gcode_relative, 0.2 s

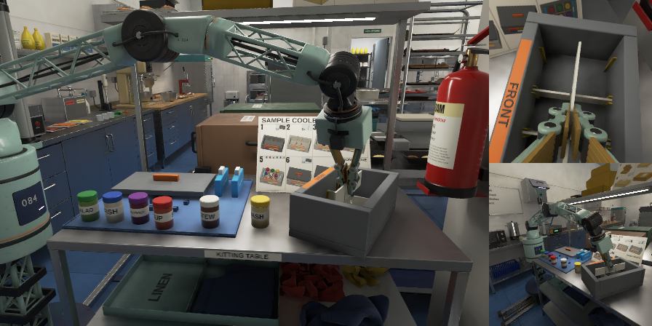R 1179 -20 978, 19 35 -92, 88 -48 -1, 2. Base. Camera 988 -910 1302, -12 95 -28, 99 12 -2

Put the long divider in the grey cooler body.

G91 G1 X0.0 Y-0.6 Z-13.1 A0.1 B-0.3 C0.1 S0.0
